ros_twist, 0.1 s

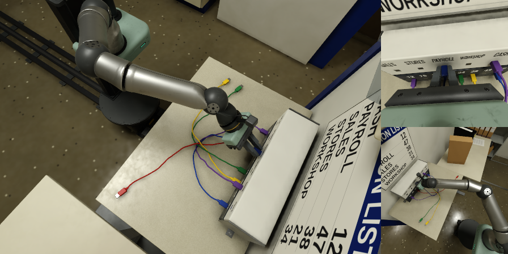R 842 -143 919, 80 -1 -60, -1 -100 0, 15. Base. Camera 758 -434 1569, -19 34 -92, 84 55 3

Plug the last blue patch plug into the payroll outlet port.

twist: {linear: {x: 0.000, y: 0.000, z: 0.000}, angular: {x: 0.00, y: 0.00, z: 0.00}}
gripper: {position: 0.000}
cmd_vel: {linear: {x: 0.000, y: 0.000}, angular: {z: 0.00}}
